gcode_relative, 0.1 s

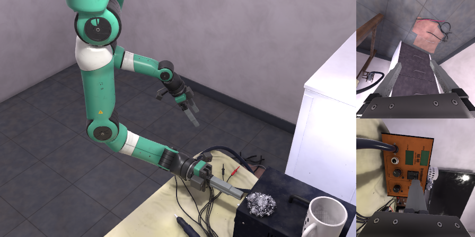R 345 -314 820, 83 -56 0, 0 0 100, 0. L 238 199 681, 48 0 -88, 0 100 0, 80. Base. Camera 201 -1024 1668, -2 77 -63, 100 2 -1

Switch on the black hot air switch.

T1 G91 G1 X3.0 Y-2.2 Z2.4 A0.0 B0.0 C0.0 S1.5
